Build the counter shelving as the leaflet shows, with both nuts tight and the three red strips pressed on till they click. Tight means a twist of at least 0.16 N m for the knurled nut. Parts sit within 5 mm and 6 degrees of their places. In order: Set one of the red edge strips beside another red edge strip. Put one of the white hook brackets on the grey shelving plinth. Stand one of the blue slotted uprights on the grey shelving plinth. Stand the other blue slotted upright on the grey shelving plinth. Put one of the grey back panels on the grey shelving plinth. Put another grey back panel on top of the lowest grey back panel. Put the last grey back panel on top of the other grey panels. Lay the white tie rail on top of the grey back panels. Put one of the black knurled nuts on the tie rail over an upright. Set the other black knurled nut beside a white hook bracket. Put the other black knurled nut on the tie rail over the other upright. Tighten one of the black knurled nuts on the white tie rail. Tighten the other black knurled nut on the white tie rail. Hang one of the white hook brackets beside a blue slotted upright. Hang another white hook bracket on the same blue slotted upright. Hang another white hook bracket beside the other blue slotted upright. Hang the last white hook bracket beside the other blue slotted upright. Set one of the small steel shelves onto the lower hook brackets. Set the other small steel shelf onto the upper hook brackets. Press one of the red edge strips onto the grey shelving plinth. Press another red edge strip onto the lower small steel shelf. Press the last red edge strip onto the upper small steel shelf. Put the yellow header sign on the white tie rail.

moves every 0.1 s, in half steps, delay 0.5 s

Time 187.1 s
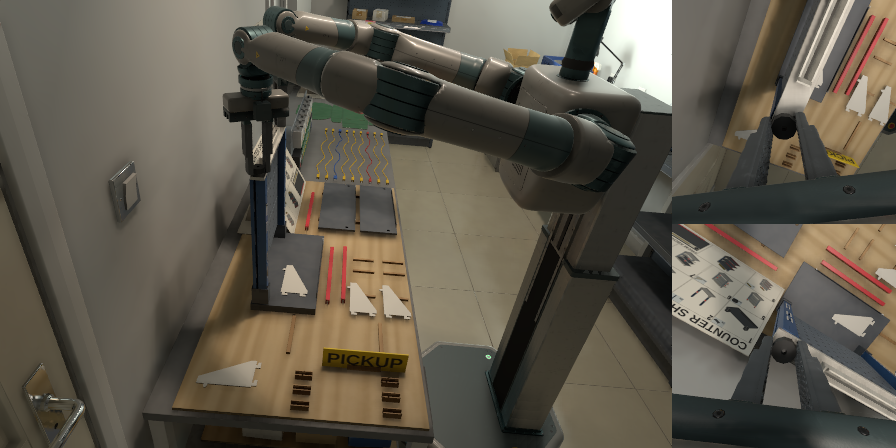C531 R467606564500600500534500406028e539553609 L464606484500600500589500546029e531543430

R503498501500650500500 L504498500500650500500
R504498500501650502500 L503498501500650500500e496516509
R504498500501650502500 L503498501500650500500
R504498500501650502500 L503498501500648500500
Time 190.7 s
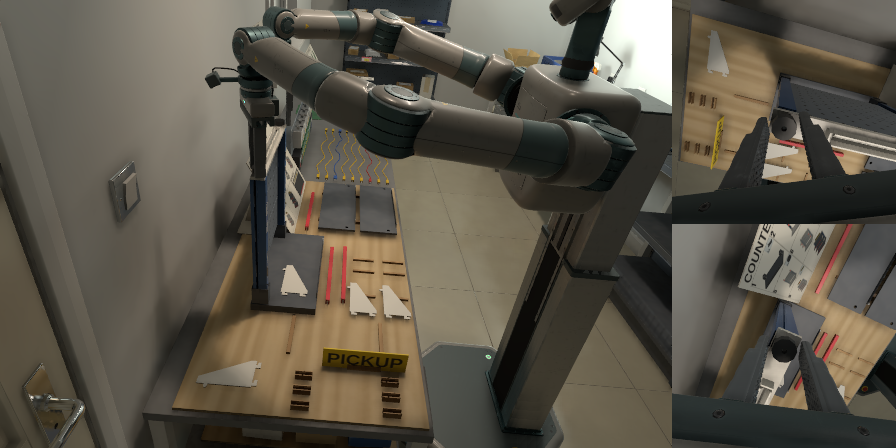C531 R467606564500600500595500533038e541545608 L464606484500600500455500589038e529553429

R503498501500350500500 L504498500500352500500
R502498499500350500500 L504498500500352500500
R503498498500352500500 L503498498500350500500e499494510
R503498501500352500500 L502498499500350500500
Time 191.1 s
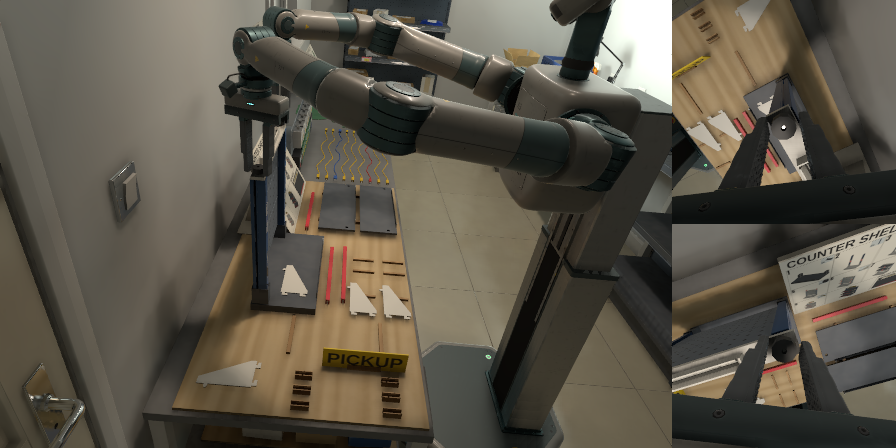C531 R467606564500600500539500592038e540547608 L464606484500600500404500527038e529551429

R504498500500352500500 L502498499500350500500
R503498501500350500500 L503498501500350500500e498494513
R503498501500350500500 L504498500500350500500
R502498499500350500500 L504498500500352500500
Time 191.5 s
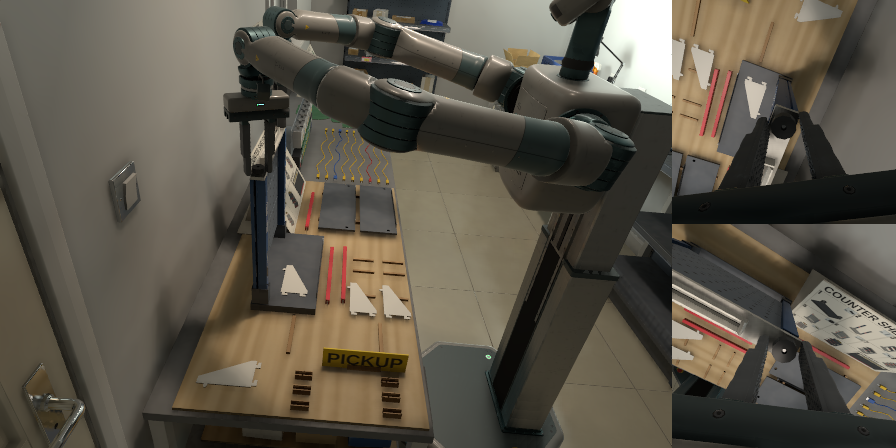C531 R467606564500600500458500591038e540549608 L464606484500600500416500447038e530550429

R503498498500352500500 L504498500502352499500e499494510
R503498498500352500500 L503498501502352499500
R504498500502350499500 L503496501500350500500
R503498501502350499500 L503496501500350500500e500492512
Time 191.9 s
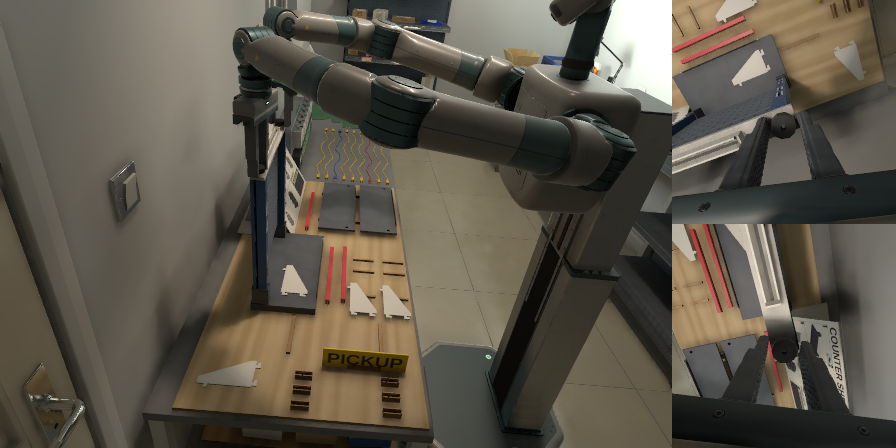C531 R467606564500600500404500530038e540550609 L464606484500600500484500401038e530549429

R503498501502350499500 L504498500500350500500
R503498501500352500500 L504498500500352500500
R504498500500352500500 L503498498500352500500e502490508
R504498500500358500500 L503498501500358500500
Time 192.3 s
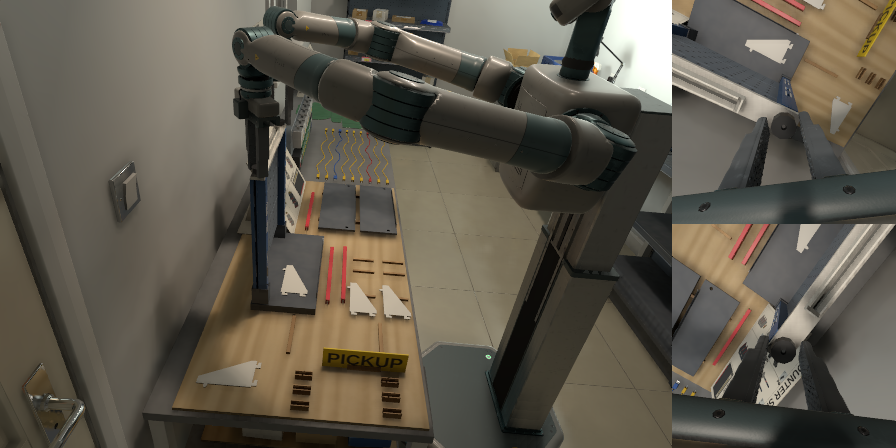C531 R467606564500600500414500449038e539551609 L464606484500600500562500422038e530547430

R504498500500396500500 L503498501500396500500
hold
hold
hold
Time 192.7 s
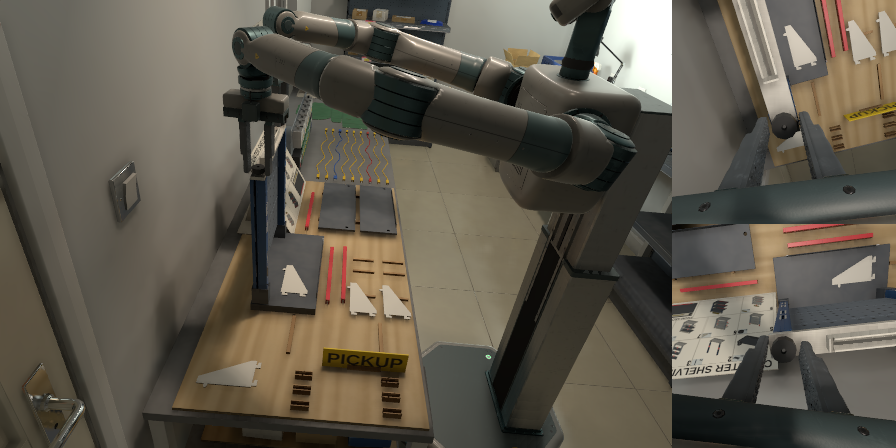C531 R467606564500600500480500402038e539552608 L464606484501600500600499494038e530545430

hold
hold
R502498499500500500462 L503498498498500501462
hold
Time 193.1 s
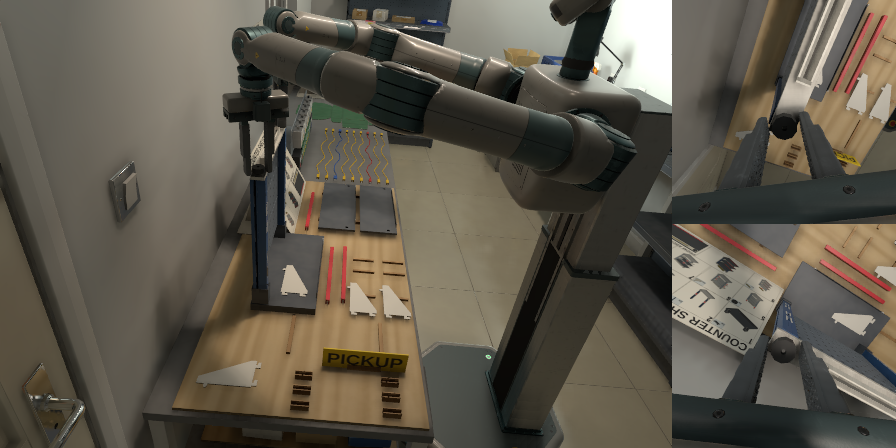C531 R467606564500600500535500406038e539553609 L464606484501600500588499547038e531543430

hold
hold
R504498500500524500500 L502498499500524500500
R504498500500570500500e497496490 L503498501500570500500
R504498500500612500500 L503498501501612502500
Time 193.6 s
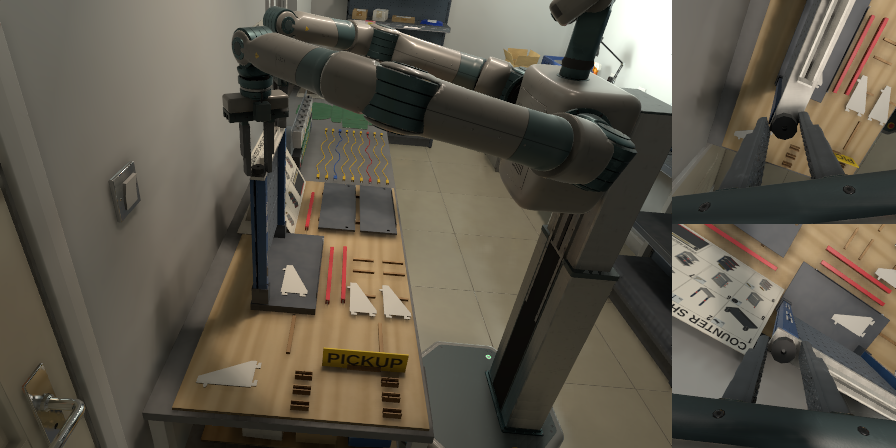C531 R467606564500600500535500406036e539553609 L464606484500600500588499548027e531543430

R503498501500638500500 L504498500501638502500e494514506
R503498501500646500500 L503498498501646502500
R502498499500648500500 L502498499500648500500
R504498500501648502500 L502498499500648500500e495516510
